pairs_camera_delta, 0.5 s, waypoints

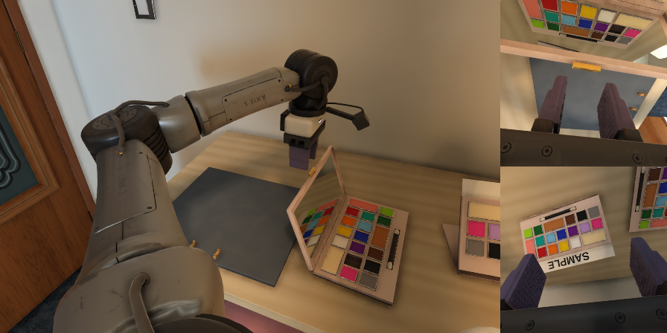R 425 -36 409, 3 84 54, -91 -20 36, 94. L 110 -19 640, 2 84 54, -48 48 -73, 37. Base. Camera 1290, -3 -84 -54

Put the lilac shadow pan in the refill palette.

R: position x=+0 y=+0 z=+0 | L: position x=-10 y=+0 z=+8 rotation rx=+0.2 ry=-0.1 rz=+0.1 | base forward=+0 left=+0 turn_left=+0.0
